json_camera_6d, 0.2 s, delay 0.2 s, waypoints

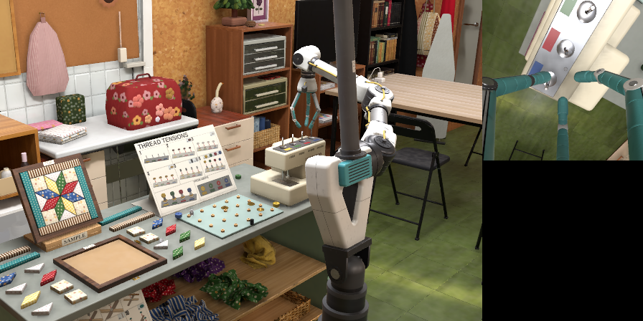R 270 -149 2522, -1 95 32, -71 -23 66, 37, tips 0 -25 200, 21 13 200, -21 13 200. Base. Camera 1717, 1 -95 -32
{"arm": {"position": [0.270, -0.149, 2.522], "rotation": [-0.700, 0.218, -0.680, -0.714, -0.234, 0.661], "gripper": 0.037, "thumb": [0.000, -0.025, 0.200], "index": [0.021, 0.013, 0.200], "middle": [-0.021, 0.013, 0.200]}, "base": [0.000, 0.000, 0.000]}

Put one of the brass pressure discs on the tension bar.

{"arm": {"position": [0.152, -0.146, 2.505], "rotation": [-0.690, 0.223, -0.688, -0.724, -0.225, 0.653], "gripper": 0.038, "thumb": [0.000, -0.025, 0.200], "index": [0.022, 0.013, 0.200], "middle": [-0.021, 0.013, 0.200]}, "base": [0.000, 0.000, 0.000]}
